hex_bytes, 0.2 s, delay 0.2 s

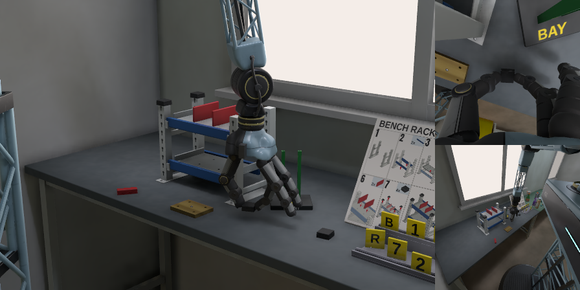R 67 561 1500, -2 100 0, 93 2 -36, 24, tips 0 -25 175, 30 106 170, 0 22 177, -30 107 170. Camera 604, 0 27 96, 100 1 0

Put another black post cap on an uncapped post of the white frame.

800800800800800800F068008008008007F38028008108098007E080E
